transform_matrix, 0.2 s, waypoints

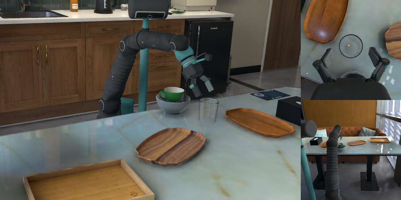R 506 556 119, 25 56 -79, 92 -40 0, 96. Camera 2038 655 591, -93 -20 -32, -22 97 5
matrix: 0.311 0.918 0.248 0.506 0.724 -0.397 0.563 0.556 0.615 0.004 -0.788 0.119; gripper: 0.096

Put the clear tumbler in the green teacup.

matrix: 0.311 0.917 0.248 0.513 0.722 -0.398 0.566 0.569 0.618 0.003 -0.786 0.091
